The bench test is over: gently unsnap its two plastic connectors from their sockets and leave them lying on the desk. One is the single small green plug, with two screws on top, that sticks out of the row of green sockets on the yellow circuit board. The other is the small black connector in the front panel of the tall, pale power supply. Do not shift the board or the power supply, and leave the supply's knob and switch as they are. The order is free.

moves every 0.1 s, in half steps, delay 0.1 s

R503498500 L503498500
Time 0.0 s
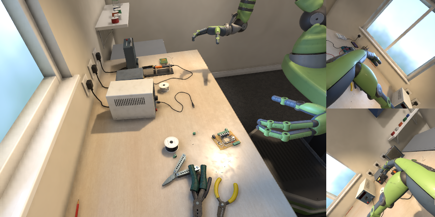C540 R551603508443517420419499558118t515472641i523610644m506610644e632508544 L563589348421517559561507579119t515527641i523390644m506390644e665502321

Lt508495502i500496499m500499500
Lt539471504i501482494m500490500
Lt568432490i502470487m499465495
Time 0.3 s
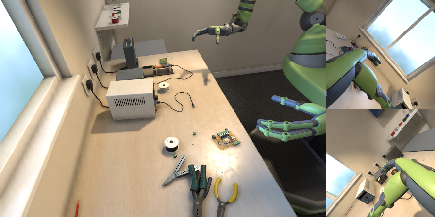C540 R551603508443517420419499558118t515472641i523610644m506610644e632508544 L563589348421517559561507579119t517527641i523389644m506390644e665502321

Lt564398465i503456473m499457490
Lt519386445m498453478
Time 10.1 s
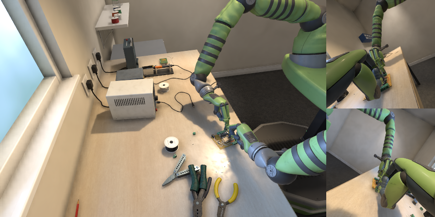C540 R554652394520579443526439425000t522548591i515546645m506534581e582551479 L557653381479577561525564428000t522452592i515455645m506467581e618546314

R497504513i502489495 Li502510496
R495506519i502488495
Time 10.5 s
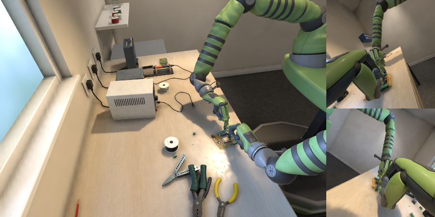C540 R553652396520579443526439425000t522548591i515544645m506533581e582551480 L557653381479577561525564428000t522452592i515455645m506467581e618546314

R492506527i502487494 L504516498
R491506528 Li502513494
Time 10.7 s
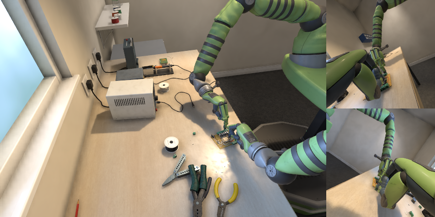C540 R553652397520579443526439425000t522548591i515547646m506533581e582552480 L557653381479577561525564428000t522452592i515455645m506467581e618546314

R491506531i502484493 Li502514494
R490506533i502483492 L505516496i503516493
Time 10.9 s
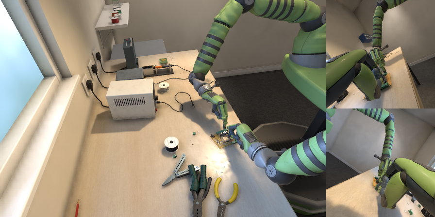C540 R553652398520579442526439425000t522548591i515546646m506533581e582552481 L557653381479576561525565428000t522452592i514454646m507467581e618546314

R493510530i502484492 Li503517493
R495506519i500497498 Li503517492
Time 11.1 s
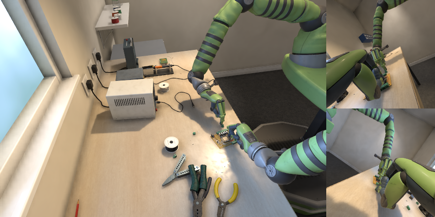C540 R552653402520580443526440425000t522548591i517533640m506533581e582552482 L557653381479576561525565428000t522452592i515454646m506467581e618546314

Ri499503502 Li503518492
Ri499506504 Li504519491
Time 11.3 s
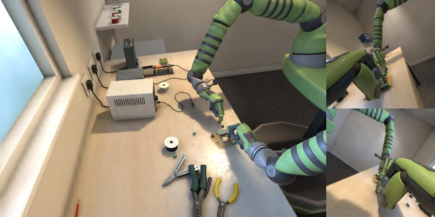C540 R551653403520580443526440425000t522548591i517531639m506533581e581552483 L557653381479576561525565428000t522452592i514454645m507467581e618546314

Li504519491
Ri499504502 Li502520490
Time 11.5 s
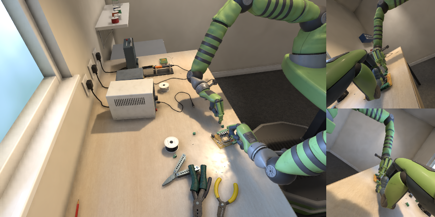C540 R551653403520580443526440425000t522548591i516535641m506533581e581552483 L557652381479576561525565428000t522452592i520455646m506467581e618546314

Ri499503501 L506520499i495519490
Ri499503501 Li496518491
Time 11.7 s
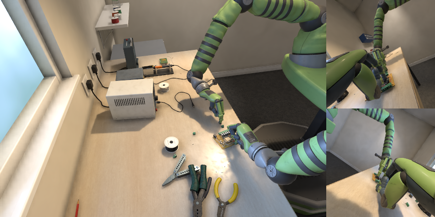C540 R551653403520580443526440425000t522548591i516537642m506533581e581552483 L558652381480576561525565428000t522452592i518458644m506467581e618546314

Ri500503501
R500498500i499503501
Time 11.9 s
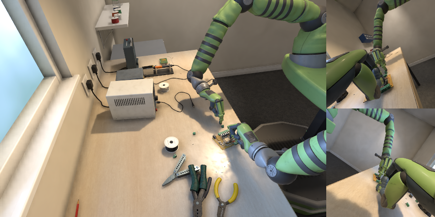C540 R551653403520580443526440424000t522548591i516538643m506533581e581552483 L557652381480576561525565428000t522452592i515460643m506467581e618546314

R500492500 L499522502
R500484500 L497522510i503515493
R500472500i500501500 L496520515
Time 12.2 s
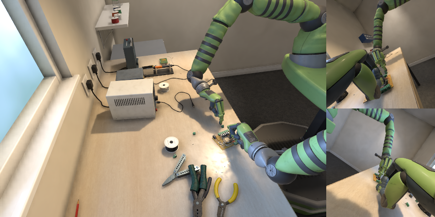C540 R551653403520580443526440424000t522548591i515540644m506533581e581552483 L557652381480576561525565428000t522452592i516460643m506467581e618546315

R502464501 L497516520i502512494
R498456506 L500510520
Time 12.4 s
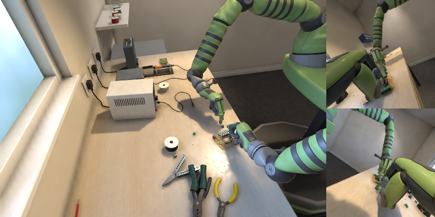C540 R551651403520580443526440424000t522548591i515541644m506533581e582551483 L557652382479576561525565428000t522452592i516464641m506467581e618545315

R493450512 L504500521i501509496
R488448519 L507484513e507486500
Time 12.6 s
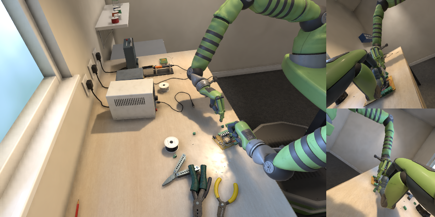C540 R551648403520580443526440424000t522548591i515541643m506533581e583548484 L556651383479577561525564427000t522452592i520467640m506467581e617545316

R486450522 L508464506i498503499e516474499
R486454522 L509438494i501503499
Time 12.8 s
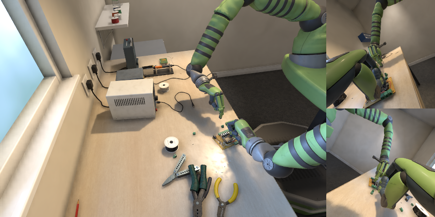C540 R550644404520580443526440424000t522548591i515541643m506533581e584545485 L557651385480578560526563427000t522452592i518472638m506467581e617544316

R486456522 L511422483i498495503
R487462520 L510418470i498493504
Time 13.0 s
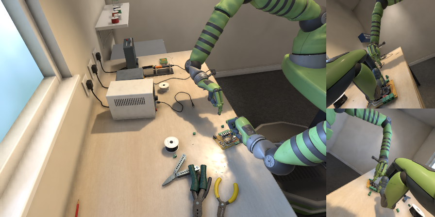C540 R548640406520580443526440424000t522548591i515541643m506533581e585543486 L557647385480578560526563427000t522453591i518473637m506467581e619541316

R488468519 L507426465i498492504
R493478512 L505448471i499495502
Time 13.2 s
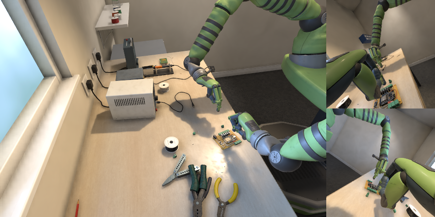C540 R547637408520580443526440424000t522548591i515541643m506533581e585541487 L558640383479578560526563427000t522453591i517469640m506467581e623535316

Li499497501
Li499497501
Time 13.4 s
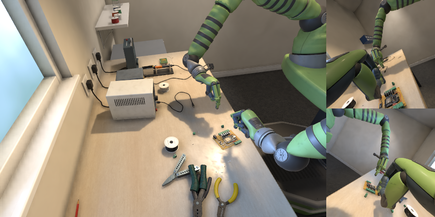C540 R546635409520580443526440424000t522548591i515541643m506533581e586540488 L558635379479578560526563427000t522453591i516465641m506467581e626531317

Li499496501
Li499496501
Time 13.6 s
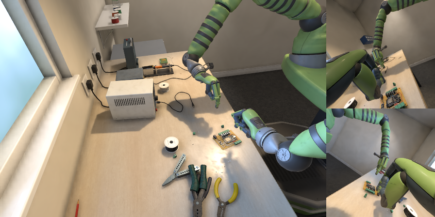C540 R546634409520580443526440424000t522548591i515541643m506533581e586540488 L558634379479578560526563427000t522453591i516464642m506467581e626530317

Li499496502
hold
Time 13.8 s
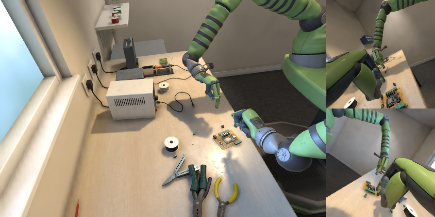C540 R546634409520580443526440424000t522548591i515541643m506533581e586540488 L558634379479578560526563427000t522453592i516461642m506467581e626530317

Li500498501
R502500501
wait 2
R502500501t500500503i499504502
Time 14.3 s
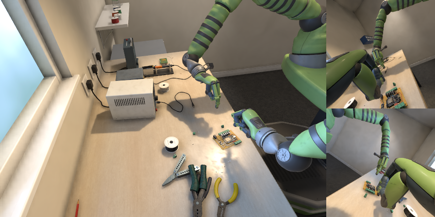C540 R546634409520580443526440424000t522548591i515541643m506533581e586540488 L558634379479578560526563427000t522453592i516459644m506467581e626530317

Rt499496522i498521505
Rt497473547i497545505
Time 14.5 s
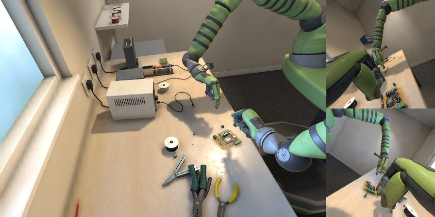C540 R546635409520580443526440424000t522548593i515543645m506533581e586540488 L558634379479578560526563427000t522453591i516459644m506467581e626530317

Rt495443548i497558499
Rt495432527i500544497
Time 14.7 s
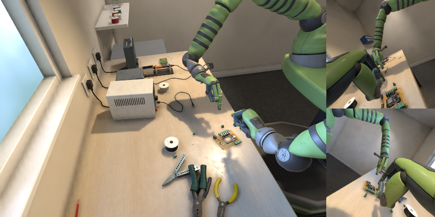C540 R546635409520580443526440424003t520535627i513573649m506533581e586540488 L558634379479578560526563427000t522453591i516459644m506467581e626530317

Rt497453505i503527495
Rt498477496
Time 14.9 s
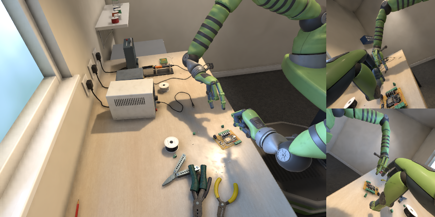C540 R546635409520580443526440424066t516487645i513603646m506533581e586540488 L558634379479578560526563427000t522453591i516459644m506467581e626530317

Rt499492497
hold
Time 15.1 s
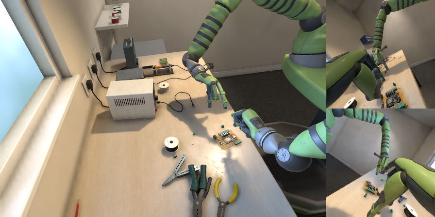C540 R546635409520580443526440424081t515476642i515610644m506533581e586540488 L558634379479578560526563427000t522453592i516459644m506467581e626530317

Lt502498501i499496501m500500501
Lt516484508i497468506m499499519
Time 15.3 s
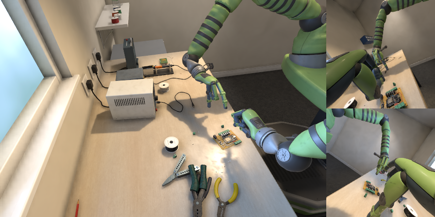C540 R546635409520580443526440424084t515473641i515610644m506533581e586540488 L558634379479578560526563427000t522452592i516459644m506467581e626530317

Lt531465510i499424499m497463560
Lt537450503i505397476m496395558
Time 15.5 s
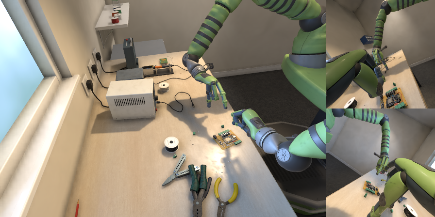C540 R546635409520580443526440424084t515472641i515610644m506533581e586540488 L558634379479578560526563427000t532444597i514441648m506467594e626530317

Lt527446489i510418468m498371520
Lt510459483i509457474m501403482
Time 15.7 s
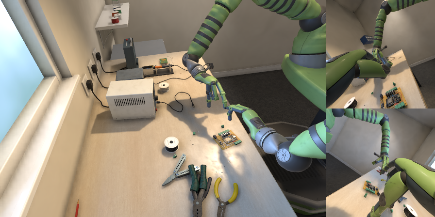C540 R546635409520580443526440424084t515472641i515609644m506533581e586540488 L558634379479578560526563427013t560412602i516369637m502400651e626530317

Lt496475486i508486488m503457476
Lt496492495i505498498m501493494
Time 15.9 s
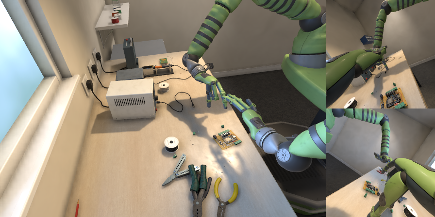C540 R546635409520580443526440425084t515472641i515610644m506533581e586540488 L558634379479577560526563427028t568384589i523345620m504337630e626530317

Lt496503506i504508507m500533519
Lt493514515i503521517m500604515
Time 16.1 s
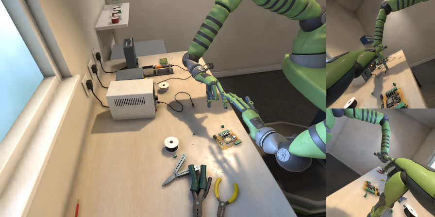C540 R546635409520580443526440424084t515472641i515610644m506533581e586540488 L558634379480577560526563427025t564379586i526344619m504335627e626530317

Lt484521519i503527519m501631462
Lt475523516i502528517m503597427
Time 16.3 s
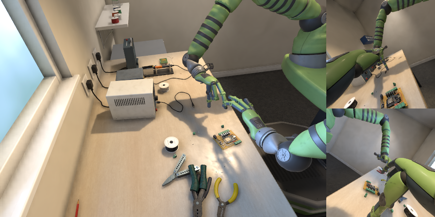C540 R546635409520580443526440424084t515472641i516609644m506533581e586540488 L558634379479577560526563427000t559388597i528357630m504406649e626530317

Lt479516508m501535434
Lt489508502i500510505
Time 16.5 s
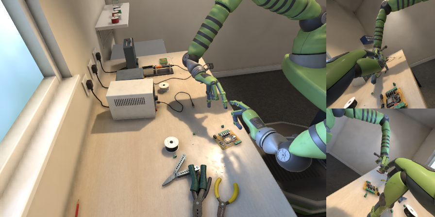C540 R546635409520580443526440424084t515472641i515610644m506533581e586540488 L558634379479578560526563427000t543402607i530375641m506472587e626530317

Lt496504502m500500491
Lm500499493
